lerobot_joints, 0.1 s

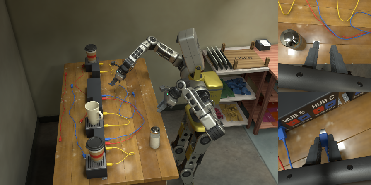R joints 120 32 -112 91 -98 72 73, 583 -169 1162, 55 -12 -83, -22 -98 0, 15. L joints 151 78 -98 123 -72 98 39, 344 297 1301, 57 -9 -82, -17 -99 -1, 24. Torso joints 477. Base. Camera 633 1548 2411, -11 -78 -61, -99 14 0
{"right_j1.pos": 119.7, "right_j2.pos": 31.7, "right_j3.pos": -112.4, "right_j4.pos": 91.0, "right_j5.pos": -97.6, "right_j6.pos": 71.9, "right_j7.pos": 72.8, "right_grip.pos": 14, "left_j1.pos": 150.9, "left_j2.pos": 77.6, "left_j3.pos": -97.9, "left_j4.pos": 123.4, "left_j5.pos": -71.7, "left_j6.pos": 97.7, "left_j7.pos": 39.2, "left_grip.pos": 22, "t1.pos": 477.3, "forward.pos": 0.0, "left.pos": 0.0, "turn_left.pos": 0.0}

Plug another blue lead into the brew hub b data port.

{"right_j1.pos": 116.8, "right_j2.pos": 31.3, "right_j3.pos": -110.9, "right_j4.pos": 88.7, "right_j5.pos": -98.5, "right_j6.pos": 65.6, "right_j7.pos": 63.2, "right_grip.pos": 0, "left_j1.pos": 150.9, "left_j2.pos": 77.6, "left_j3.pos": -97.9, "left_j4.pos": 123.4, "left_j5.pos": -71.7, "left_j6.pos": 97.7, "left_j7.pos": 39.2, "left_grip.pos": 22, "t1.pos": 477.2, "forward.pos": 0.0, "left.pos": 0.0, "turn_left.pos": 0.0}
